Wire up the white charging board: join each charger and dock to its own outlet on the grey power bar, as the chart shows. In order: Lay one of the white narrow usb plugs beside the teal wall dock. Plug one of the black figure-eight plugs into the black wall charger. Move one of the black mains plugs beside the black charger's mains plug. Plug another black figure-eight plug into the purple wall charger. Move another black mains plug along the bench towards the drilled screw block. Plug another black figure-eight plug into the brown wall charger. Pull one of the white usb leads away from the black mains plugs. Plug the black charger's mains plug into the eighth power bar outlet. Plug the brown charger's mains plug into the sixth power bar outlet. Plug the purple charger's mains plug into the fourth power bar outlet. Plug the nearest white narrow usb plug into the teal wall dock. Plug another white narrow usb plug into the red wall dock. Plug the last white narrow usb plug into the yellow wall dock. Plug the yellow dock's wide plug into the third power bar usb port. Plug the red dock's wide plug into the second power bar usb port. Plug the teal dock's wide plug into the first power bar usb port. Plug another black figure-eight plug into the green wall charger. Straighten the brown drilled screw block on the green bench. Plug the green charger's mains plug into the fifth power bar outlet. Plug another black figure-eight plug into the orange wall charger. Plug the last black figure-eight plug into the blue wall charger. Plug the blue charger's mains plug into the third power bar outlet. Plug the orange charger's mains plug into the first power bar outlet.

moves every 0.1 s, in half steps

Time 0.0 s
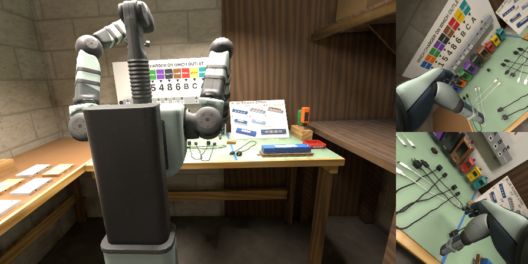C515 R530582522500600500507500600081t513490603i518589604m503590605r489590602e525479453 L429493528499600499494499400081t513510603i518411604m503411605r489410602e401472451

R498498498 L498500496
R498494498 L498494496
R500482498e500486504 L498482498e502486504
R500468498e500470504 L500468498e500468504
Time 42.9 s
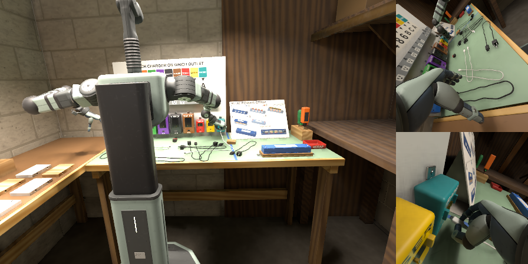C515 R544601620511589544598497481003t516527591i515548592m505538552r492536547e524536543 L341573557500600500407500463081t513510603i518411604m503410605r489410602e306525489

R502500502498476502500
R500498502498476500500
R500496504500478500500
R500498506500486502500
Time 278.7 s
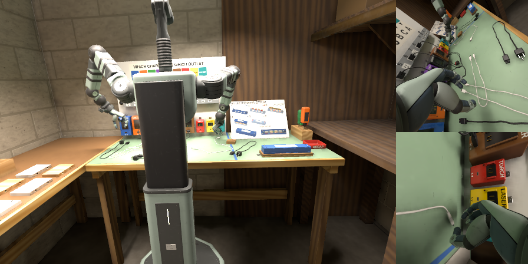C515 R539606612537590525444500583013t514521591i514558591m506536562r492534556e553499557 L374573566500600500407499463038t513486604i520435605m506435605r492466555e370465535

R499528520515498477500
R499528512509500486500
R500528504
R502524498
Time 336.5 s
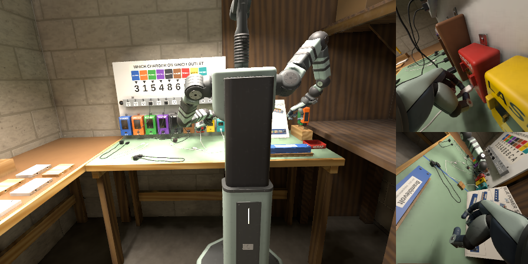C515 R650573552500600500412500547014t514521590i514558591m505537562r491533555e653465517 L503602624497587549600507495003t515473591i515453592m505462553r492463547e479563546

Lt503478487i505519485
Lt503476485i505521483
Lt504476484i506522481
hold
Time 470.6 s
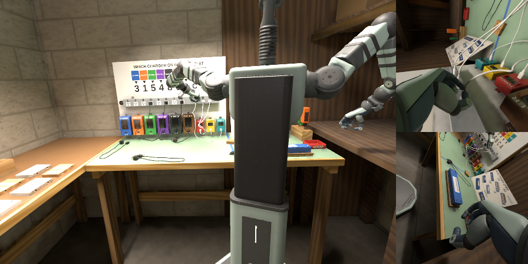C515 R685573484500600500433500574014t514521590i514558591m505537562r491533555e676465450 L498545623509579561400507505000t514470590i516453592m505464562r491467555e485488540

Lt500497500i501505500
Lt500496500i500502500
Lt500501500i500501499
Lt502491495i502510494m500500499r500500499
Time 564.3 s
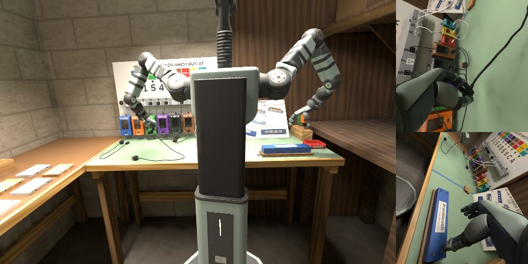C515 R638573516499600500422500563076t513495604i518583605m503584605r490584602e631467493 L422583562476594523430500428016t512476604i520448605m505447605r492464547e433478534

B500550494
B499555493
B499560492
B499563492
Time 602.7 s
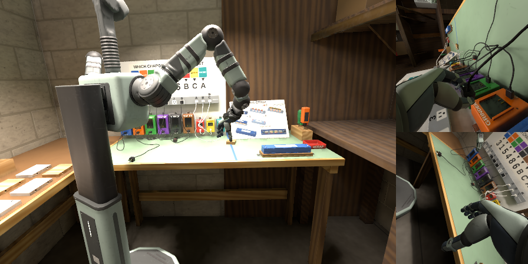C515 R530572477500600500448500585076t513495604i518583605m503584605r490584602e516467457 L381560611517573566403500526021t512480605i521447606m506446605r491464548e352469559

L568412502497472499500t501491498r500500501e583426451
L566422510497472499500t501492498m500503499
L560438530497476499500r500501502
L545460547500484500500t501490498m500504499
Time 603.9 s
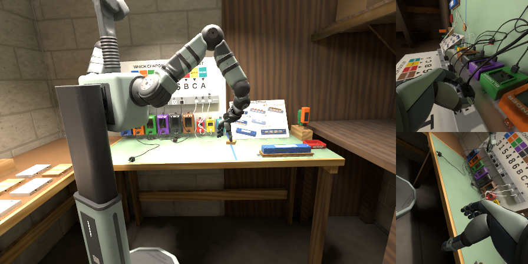C515 R530572477499600500448500585076t513495604i518583605m503584605r490584602e516467457 L396544622504574567400500506020t512480605i521447606m505446606r491463547e371458551

L496502500t501488497m500505498
hold
hold
hold
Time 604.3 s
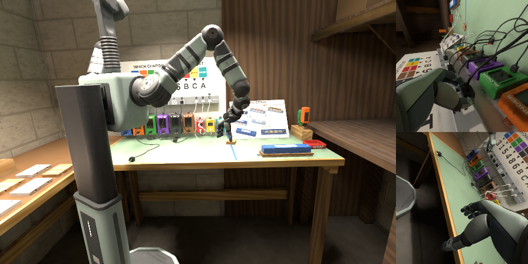C515 R530572477499600500448500585076t513495604i518583605m503584605r490584602e516467457 L395544623504574567400500506021t512480605i521447606m506446606r491463547e371458551

hold
hold
hold
L499498506501498497500
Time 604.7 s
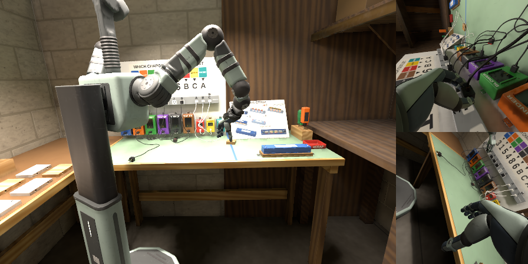C515 R530572477499600500448500585076t513495604i518583605m503584605r490584602e516467457 L396544623504574567400500506021t512480605i521447606m506446606r491463547e371458551

L497496514502496496500
L498496518502494496500
L498498518
L498498516501498497500
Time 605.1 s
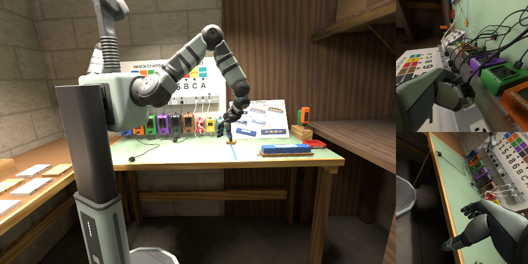C515 R530572477499600500448500585076t513495604i518583605m503584605r490584602e516467457 L395544627504574568400502503021t512480605i521447606m506446606r491463547e370459553

L500498512
L502500506
L501502502
L502500499
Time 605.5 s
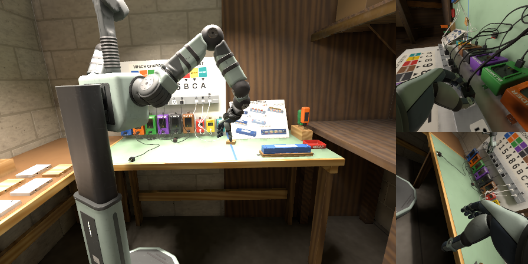C515 R530572477499600500448500585076t513495604i518583605m503584605r490584602e516467457 L396544628504574568400503503021t512480605i521447606m506446605r491463547e370460554

L503500501
L500498504
L498496508t501486497i498507498m500505498
L497498507t501484497i498508498m500506498
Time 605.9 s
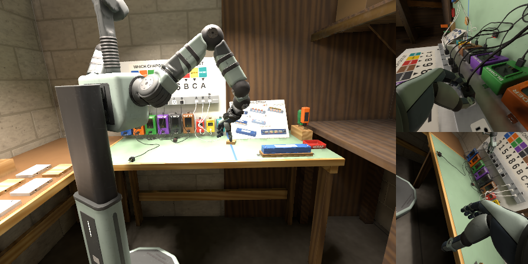C515 R530572477500600500448500585076t513495604i518583605m503584605r490584602e516467457 L396544629504574568400503503020t513480605i520447606m506447605r491463547e370461554

L498500504t501482495i498509497m499507497
Lt501481495i498510497m499508497
Lt500483496i499509497m499507497
Lt500485496
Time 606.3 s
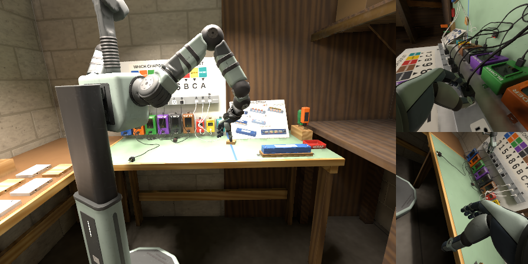C515 R530572477499600500448500585076t513495604i518583605m503584605r490584602e516467457 L396544630504574567400503503020t513479605i520447606m505446605r491463547e370461555

hold
Lt500486497i499508498m500506498
hold
Li498507498
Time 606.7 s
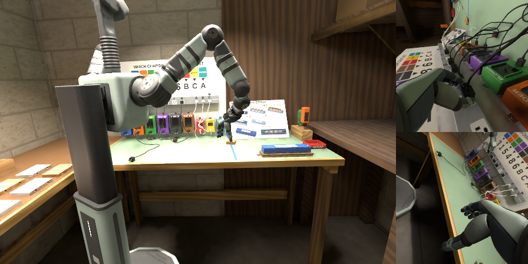C515 R530572477499600500448500585076t513495604i518583605m503584605r490584602e516467457 L396544630504574568400503503020t512480605i521447606m506446605r491463547e370461555

L497498507t500487497m500505498
L498498511t500488497i499506498
L497498514t500489497m499504498
L495500515t500489498
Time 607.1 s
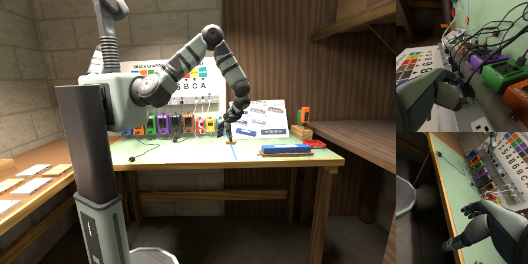C515 R530572476499600500448500585076t513495604i518583605m503584605r490584602e516467457 L396544631504574567400503503021t513480605i521447606m506446605r491463547e370462555

Lt500487497i498507498m499505498
L497500509t500484496i498509497m500508497
Lt500482495i498510497m500509497
Lt500481495
Lt500486497i499508498m499506498
L498500504t500495499i499503499m499502499
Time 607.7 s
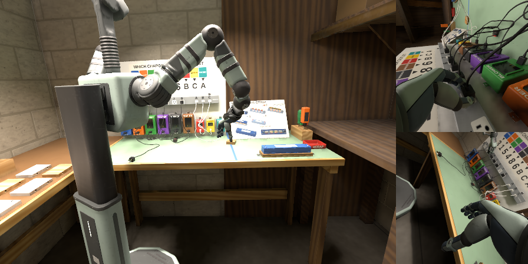C515 R530572476499600500448500585076t513495604i518583605m503584605r490584602e516467457 L396544631504574567400503503020t513479605i521447606m506446605r491463547e369462556

L498500501t500501500i499500500m500499500
L498498501i500499500
L499500498t500501500i500499500m500499500
L496502486499502503500i500499500m500499500
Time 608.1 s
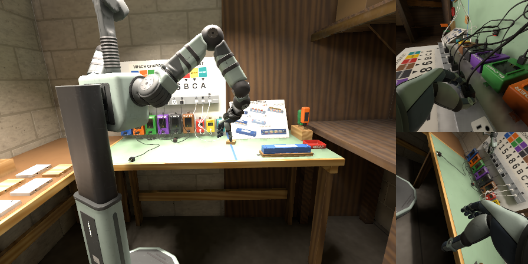C515 R530572477499600500448500585076t513495604i518583605m503584605r490584602e516467457 L396544632504574568400503503024t513482605i520446606m506445605r491463547e370462555

L493504471t500503500i500497500m500497500
L493504464499502503500i500496500m500497500
L494504466499502503500
L495502477499502503500t500499500i500496500m500498500r500501503
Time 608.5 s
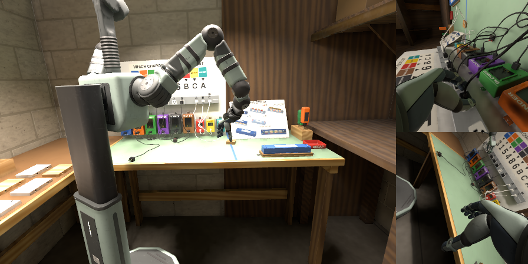C515 R530572477499600500448500585076t513495604i518583605m503584605r490584602e516467457 L396545626503574567400501504029t513484605i520442606m506442605r491463547e370459553

Lt500498500i500498500r500502505
Lm499499500r500502506
Lt499498500r500501505
Lt499497500i500504500m499502500r500501504
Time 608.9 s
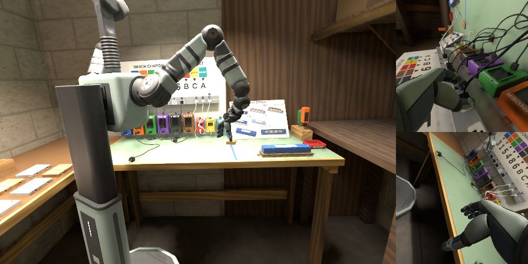C515 R530572477499600500448500585076t513495604i518583605m503584605r490584602e516467457 L395545625503574567400500505029t513482605i520440606m505441605r491466554e371459553

Lt500493500i500508500m500506500
L497500499500502500500
Lt500494500i499508500m500506500
Lt500494499i499506499m500506499
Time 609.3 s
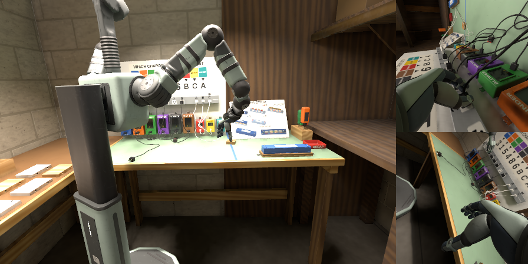C515 R530572477499600500448500585076t513495604i518583605m503584605r490584602e516467457 L395545625504574567400500506016t513476605i520448606m505446606r491466555e370459553

Lt500494499m500501499
L497500499t500499499i500503499m500502499
L497500502t501491497i499506498m500506498r500500499
L497498507t502479491i498512495m499512495r500500498
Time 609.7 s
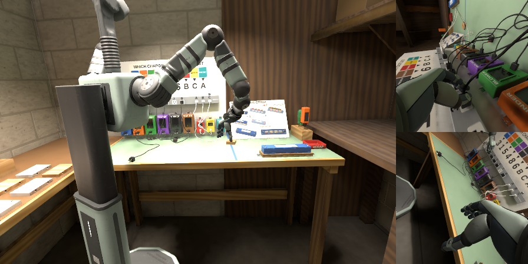C515 R530572477499600500448500585076t513495604i518583605m503584605r490584602e516467457 L395546625504574567400500506005t513469603i519455604m506448605r491466555e370460553

L496498512t504468482i497517492m499518491r500500497
L493500519t504468480i497515492m498520489
L491500523t504471482i498513493m498520489r500500498
L491500527t503472484i498512494m497520490r500500498
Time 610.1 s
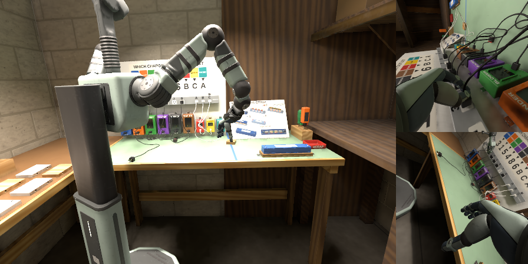C515 R530572476499600500448499585076t513495604i518583605m503584605r490584602e516467457 L396545626505575566400500507000t515465602i518459603m508447605r491466552e370461555

L487502532t502475486i498512494m496519491r500500498
L484504534t501478488i498511495m498518492r500500498
L485502536t501481491i498510496m499517493r500500498
L487504532t499483492i499509496m495516494r500499498
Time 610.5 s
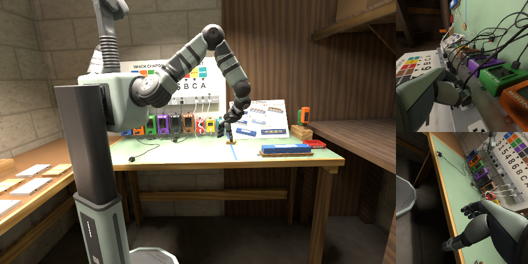C515 R531572476499600500448499585076t513495604i518583605m503584605r490584602e516467457 L395545628506575566400501508000t517464602i520457604m509446606r491466550e369462556

Lt498485493i498508496r500499498
L487502525501496502500t498488495i497507497m496515495
Lt498490496i498506498m498514496r500499499
Li499506498r500499499
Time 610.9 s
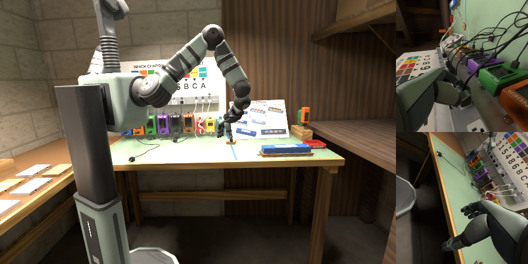C515 R531572476499600500448499585076t513495604i518583605m503584605r490584602e516467457 L395546628505575566400500508001t516464602i519457605m507445606r491465548e369463556

Lt499490496
Lt498491497i498505498m497513496r500499499
L489500519t498492497
L493500512t497499499i500499500m498508498r500500501
L497500502t497511501i501487501m499498499r500501504
